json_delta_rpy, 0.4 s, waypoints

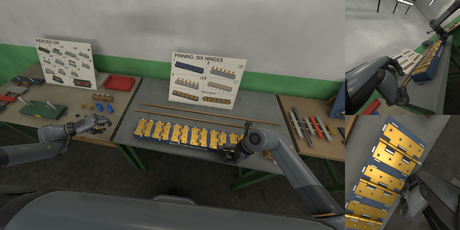R 379 -190 47, 13 81 -56, -26 -52 -81, 0, tips 17 34 108, 25 57 109, 6 43 63, -14 42 56. L 439 370 95, 37 -52 -77, -45 63 -64, 15, tips 17 -24 108, 26 -68 109, 6 -44 75, -13 -40 67. Base. Head 6 54. Camera 123 8 676, 59 6 -81, 10 -99 0

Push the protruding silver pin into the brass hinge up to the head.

{"right": {"position": {"x": -0.1, "y": -0.6, "z": -0.1}, "grip": 0.06, "thumb": {"thumb_x": 0.0, "thumb_y": -1.8, "thumb_z": 0.0}, "index": {"index_x": 0.0, "index_y": 4.0, "index_z": 0.0}, "middle": {"middle_x": 0.0, "middle_y": 0.9, "middle_z": 7.9}, "ring": {"ring_x": 0.0, "ring_y": -2.2, "ring_z": 7.4}}, "left": {"position": {"x": -0.1, "y": -0.1, "z": 0.1}, "thumb": {"thumb_x": 0.0, "thumb_y": 0.7, "thumb_z": 0.9}, "index": {"index_x": -0.1, "index_y": -0.1, "index_z": 0.0}, "middle": {"middle_x": 0.0, "middle_y": -0.4, "middle_z": -0.4}, "ring": {"ring_x": -0.2, "ring_y": 0.0, "ring_z": 0.1}}, "head": {"pan": 0.2, "tilt": 0.0}}
